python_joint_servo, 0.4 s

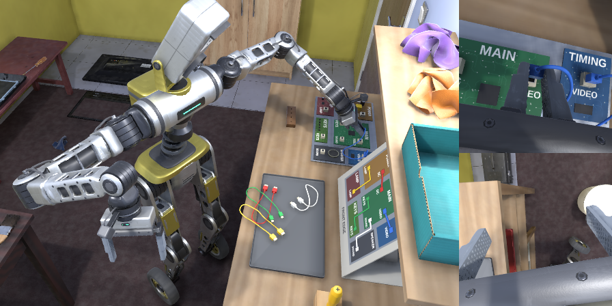R joints 127 80 -98 107 -91 105 -108, 397 -433 340, 27 -16 -95, -73 -68 -9, 110. L joints 64 91 -91 89 53 -33 57, 437 620 79, 55 34 -76, 53 -85 0, 16. Torso joints 478. Base. Camera 897 -639 1167, -49 51 -70, 72 69 0
right.servo_j([2.222, 1.400, -1.718, 1.871, -1.590, 1.838, -1.882])
right.gripper.move(0.110)
left.servo_j([1.123, 1.583, -1.583, 1.555, 0.934, -0.571, 0.990])
left.gripper.move(0.016)
torso.move(0.478)
base.move(0.000, 0.000, 0.000)

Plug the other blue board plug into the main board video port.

left.servo_j([1.092, 1.556, -1.602, 1.526, 0.889, -0.530, 1.046])
left.gripper.move(0.000)
